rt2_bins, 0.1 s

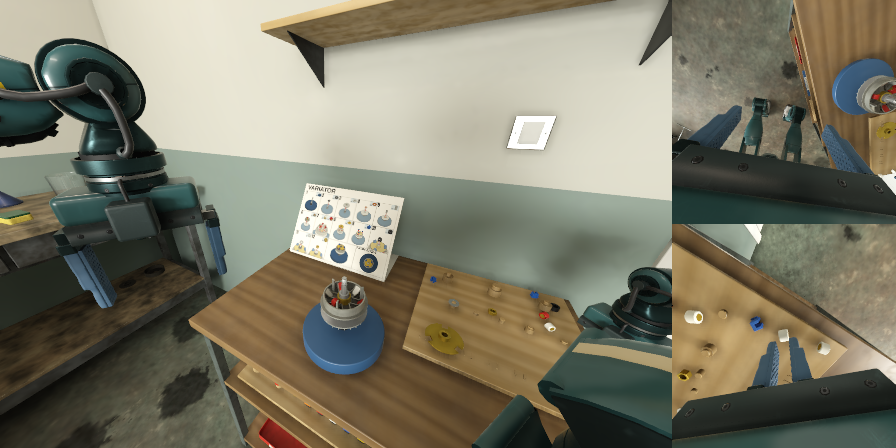R 92 -656 59, 2 1 -100, -97 25 -2, 16. L 416 24 332, 0 0 -100, 0 -100 0, 110. Base. Head -30 25. Camera 109 -46 515, 79 -45 -42, -50 -87 0

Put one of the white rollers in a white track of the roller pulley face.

0 128 129 122 128 127 130 205 128 128 128 128 128 128 0 128 128 128 128 128
